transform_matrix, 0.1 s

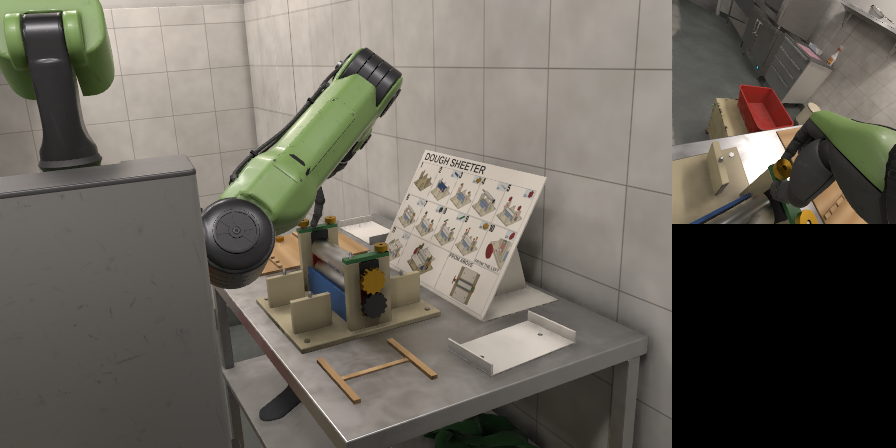R 539 -391 173, 1 4 -100, 69 72 3, 15, tips 14 27 124, 14 70 126, 7 45 63, -11 43 56. Base. Camera -683 -70 533, 91 -29 -28, -32 -94 -6
matrix: -0.720 0.694 0.009 0.539 0.694 0.719 0.037 -0.391 0.019 0.033 -0.999 0.173; gripper: 0.015; thumb: 0.014 0.027 0.124; index: 0.014 0.070 0.126; middle: 0.007 0.045 0.063; ring: -0.011 0.043 0.056
base: 0.000 0.000 0.000

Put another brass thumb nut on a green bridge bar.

matrix: -0.724 0.690 0.008 0.536 0.689 0.723 0.041 -0.395 0.022 0.035 -0.999 0.172; gripper: 0.026; thumb: 0.014 0.016 0.124; index: 0.015 0.079 0.125; middle: 0.007 0.044 0.067; ring: -0.010 0.042 0.060
